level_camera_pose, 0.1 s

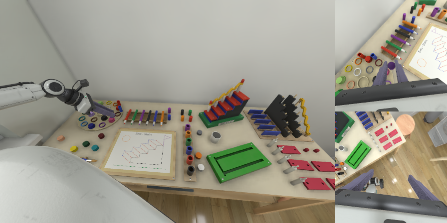R 492 170 -56, 12 98 13, 72 0 -69, 128. L -316 436 450, 45 83 34, 61 0 -79, 26. Base. Head 29 43. Camera 1277, 0 68 73, 100 0 0
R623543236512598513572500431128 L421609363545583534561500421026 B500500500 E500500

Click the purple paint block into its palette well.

R623542236 L409611360544583534561500421000 E499500
